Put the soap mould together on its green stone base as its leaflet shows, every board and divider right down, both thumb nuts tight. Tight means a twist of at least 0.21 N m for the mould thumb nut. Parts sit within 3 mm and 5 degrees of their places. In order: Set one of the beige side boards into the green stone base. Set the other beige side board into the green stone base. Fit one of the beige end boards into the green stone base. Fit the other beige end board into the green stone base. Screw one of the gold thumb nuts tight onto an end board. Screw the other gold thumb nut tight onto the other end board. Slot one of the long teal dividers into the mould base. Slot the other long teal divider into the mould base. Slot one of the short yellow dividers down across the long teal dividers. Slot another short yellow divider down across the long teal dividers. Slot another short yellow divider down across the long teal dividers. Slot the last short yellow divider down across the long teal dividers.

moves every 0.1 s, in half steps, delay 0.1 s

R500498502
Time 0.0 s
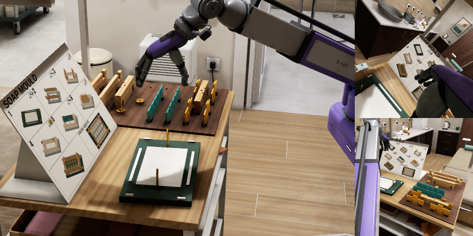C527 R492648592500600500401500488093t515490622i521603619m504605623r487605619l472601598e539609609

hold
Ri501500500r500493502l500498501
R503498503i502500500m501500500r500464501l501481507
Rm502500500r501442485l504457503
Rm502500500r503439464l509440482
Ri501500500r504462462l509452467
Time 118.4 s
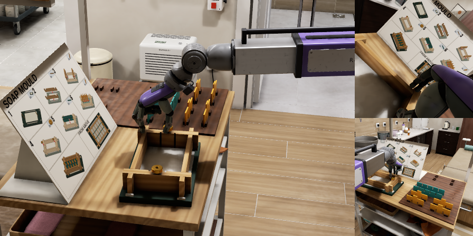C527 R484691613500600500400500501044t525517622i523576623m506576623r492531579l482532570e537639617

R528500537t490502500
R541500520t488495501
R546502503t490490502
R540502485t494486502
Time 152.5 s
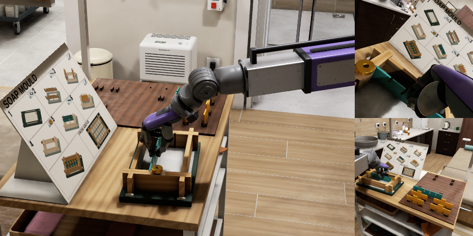C527 R488697588496600500401496512000t516541621i522556621m504557621r492531578l482532570e543645593

R502500502
hold
hold
Rt500503499i500498500m500499500
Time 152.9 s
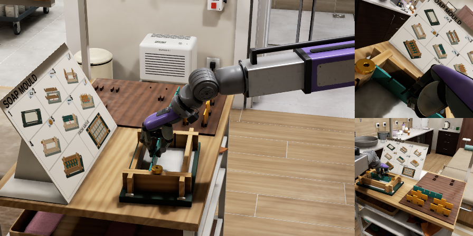C527 R488697588496600500401496512001t516541621i522557622m504557621r492531578l482532570e543645593

Rt501500500i501500500m500499500
Rt500499500i500501500m500501500
Rt500499500
R500498502t500499500i499501500m500502500
R500492502t500499500i500502500
R502480502t500497500i500505500m500503500
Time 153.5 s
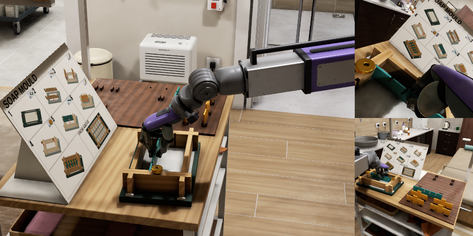C527 R488697588496600500401496512004t516539621i522558622m504559622r492531578l482532570e543645593

R503468503t500495500i500504500
R505454522t499494501i501504501m501503501
R508446545500502500500t499495500m502502501
R511450581t499496500m502502501
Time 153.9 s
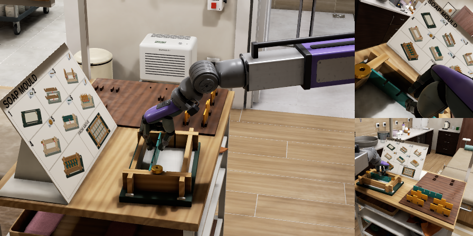C527 R489688593496600500401496512015t515533622i523564623m505562622r492531578l482532570e543639596

R515464609500504498500i501500500
R518478631m501501500
R518486633500504498500
R519490635m500501500
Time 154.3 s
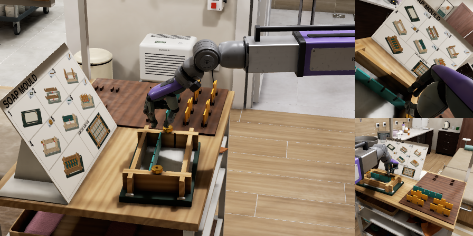C527 R491684617497600500401497514017t515531622i524563623m506563622r492531578l482532570e546635614

R519494635502504498500
R519496635502504498500
R518498633
R518502633500504500500
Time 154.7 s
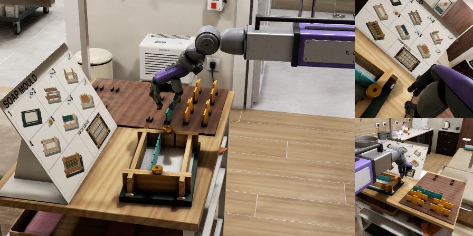C527 R494684639498600500401498516017t515531622i524563623m506564623r492531578l482532570e548634634

R521504635502504500500
R520508633502504498500
R519510627502504498500
R516516611
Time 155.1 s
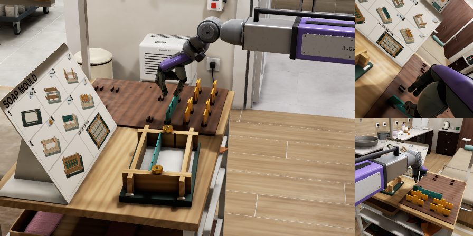C527 R498686667499600500402499519017t515531622i524563623m506564623r492531578l482532570e550635655

R512520585
R507524554502502500500
R504526528
R502518510
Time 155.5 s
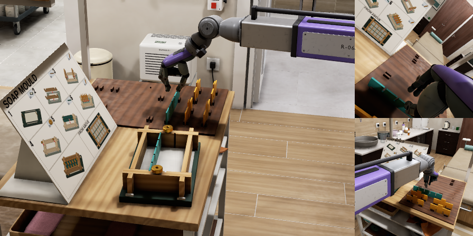C527 R499691677500600500402500519017t515531622i524563623m506564623r492531578l482532570e550639665

R502506502500500500500
hold
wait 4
R500498498
hold
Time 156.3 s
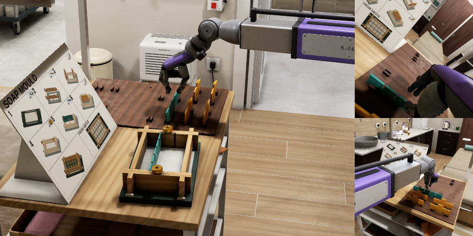C527 R499691677500600500402500519017t515531622i524563623m506564623r492531578l482532570e550640665

hold
hold
R502512500
R502526500
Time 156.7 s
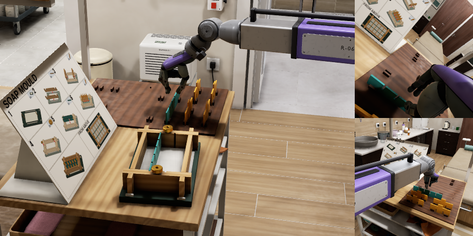C527 R499692677500600500402500519017t515531622i524563623m506564623r492531578l482532570e550640665

R500538500
R500540500
R502534500
R502524500
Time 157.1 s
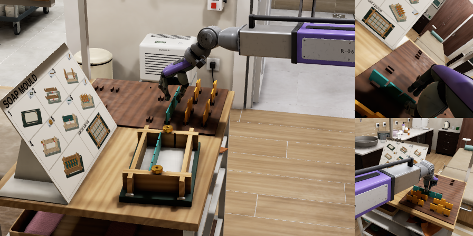C527 R499700677500600500402500519018t515531622i524563623m506564623r492531578l482532570e550646665

R502512500
hold
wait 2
Rt500504500i499496499m499498500
hold
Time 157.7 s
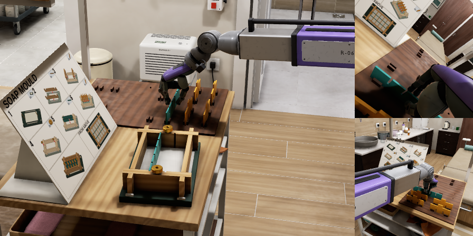C527 R499701677500600500402500519016t515532622i523563623m506564623r492531578l482532570e550648665

Rt500504500i499496499m499498500
Rt501505499i499496499m499497499
Rt501505499i499496499
Rt501505499i499496499m499497499
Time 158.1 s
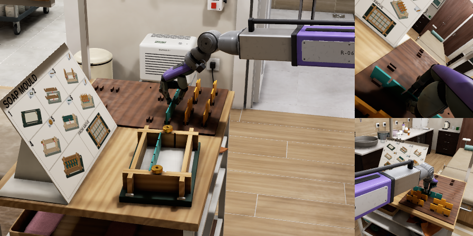C527 R499701677500600500402500519005t516538621i522557621m504560622r492531578l482532570e550648665

Rt501504500i499496499
Rt501504500i499496499m500498500
Rt500504500m500498500
R502500500t500506499m500497500
Rt500508498m500497499
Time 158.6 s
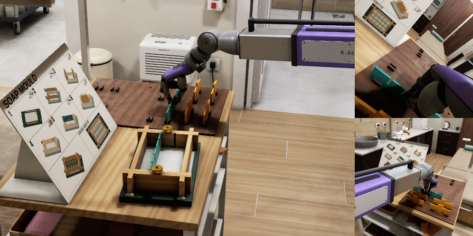C527 R499701677500600500402500519001t516541622i521556621m504557622r492531578l482532570e550648665

Rt501507497m500497498
Rm501496498
R500492502
R500478500
R502458498
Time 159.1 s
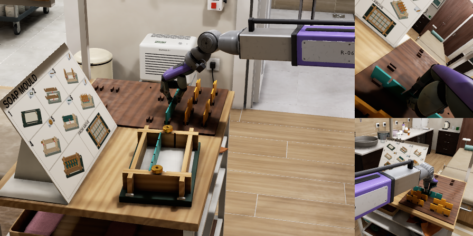C527 R499698677500600500402500519000t516541621i521556621m505556621r492531578l482532570e550646665

R502436491
R501420475
R499408449500498498500
R499414418
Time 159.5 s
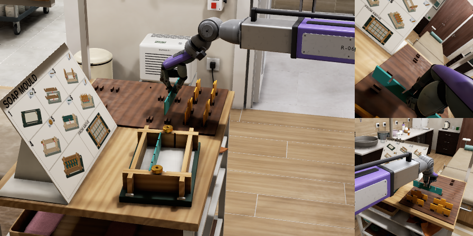C527 R499683670500600500402500519000t516541621i521556621m505556621r492531578l482532570e550635661

R500430394500496498500
R498450378500496498500
R499468371499496496500
R499480369499496496500
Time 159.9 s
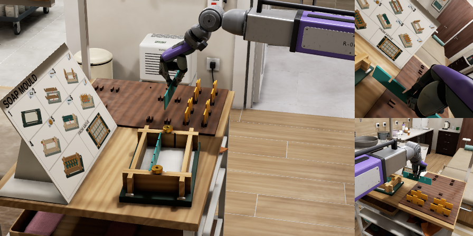C527 R498675647502600500401502517000t516541621i521556621m505556621r492531578l482532570e550626643

R499488369
R498494367497496497500
R498498367497496497500
R499500369497496497500
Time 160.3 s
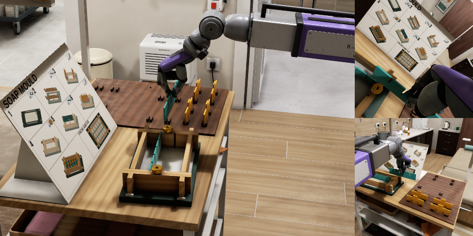C527 R498674625504600500401504515000t516541621i521556621m505556621r492531578l482532570e549624623

R499502369500496498500
R499506369498496498500
R499512371497496497500
R499516388
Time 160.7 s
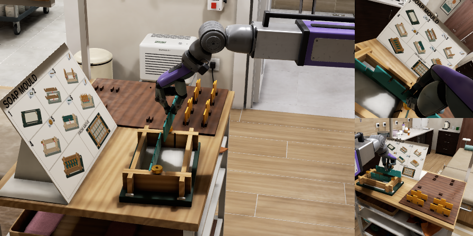C527 R498675601506600500401506513000t516541621i521556621m505556621r492531578l482532570e548625603

R499522408
R499526439500498498500
R502530469
R502524491
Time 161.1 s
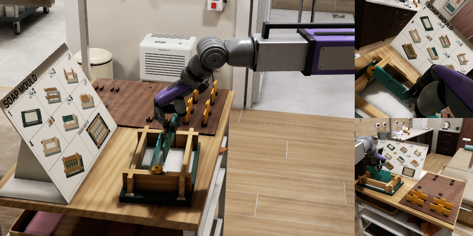C527 R498681587507600500401507511000t516541621i521556621m505556621r492531578l482532570e547629592

hold
hold
hold
hold
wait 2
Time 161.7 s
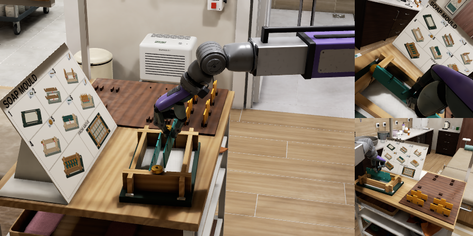C527 R498682587507600500401507511000t516541621i521556621m505556621r492531578l482532570e547630592

R501498504
hold
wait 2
R502506502495494507500
R503512503492490512500
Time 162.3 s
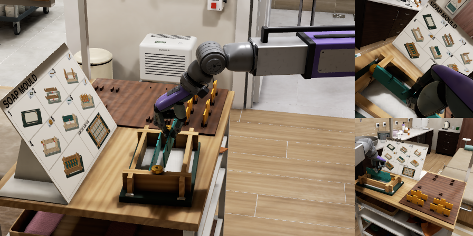C527 R498682587506600499401506510000t516541621i521556621m505556621r492531578l482532570e547631593

R503510503494492511500
hold
hold
hold
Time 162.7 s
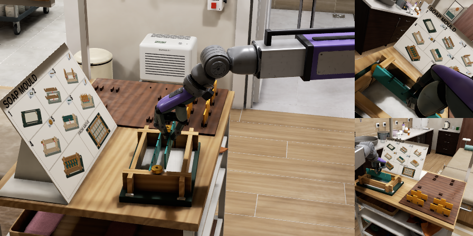C527 R497684587501600497400502507000t516541621i521556621m505556621r492531578l482532570e550633595

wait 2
R503502503
R503506503498498500500
R503508503
R502508502
R502508502
